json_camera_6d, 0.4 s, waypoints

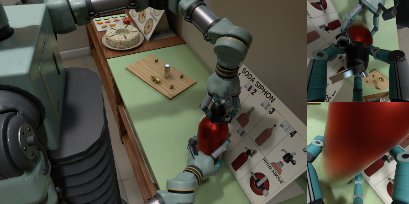R 211 163 917, 57 -36 74, 81 41 -43, 110, tips 0 -77 146, 48 30 148, -47 29 148. L 198 29 821, 0 72 69, -90 30 -31, 44, tips 0 28 146, 27 -15 146, -26 -15 146. Base. Camera 850, 0 -73 -69
{"right": {"position": [0.211, 0.163, 0.917], "rotation": [0.146, -0.838, -0.525, 0.807, 0.408, -0.427], "gripper": 0.110, "thumb": [0.000, -0.077, 0.146], "index": [0.048, 0.030, 0.148], "middle": [-0.047, 0.029, 0.148]}, "left": {"position": [0.198, 0.029, 0.821], "rotation": [0.435, 0.619, -0.654, -0.900, 0.302, -0.313], "gripper": 0.044, "thumb": [0.000, 0.028, 0.146], "index": [0.027, -0.015, 0.146], "middle": [-0.026, -0.015, 0.146]}, "base": [0.000, 0.000, 0.000]}

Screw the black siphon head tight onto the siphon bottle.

{"right": {"position": [0.211, 0.163, 0.916], "rotation": [0.137, -0.838, -0.528, 0.809, 0.403, -0.429], "gripper": 0.095, "thumb": [-0.001, -0.056, 0.150], "index": [0.049, 0.016, 0.148], "middle": [-0.045, 0.015, 0.147]}, "left": {"position": [0.198, 0.020, 0.812], "rotation": [0.434, 0.620, -0.654, -0.901, 0.301, -0.313], "gripper": 0.049, "thumb": [0.000, 0.032, 0.147], "index": [0.030, -0.017, 0.146], "middle": [-0.029, -0.017, 0.146]}, "base": [0.000, 0.000, 0.000]}
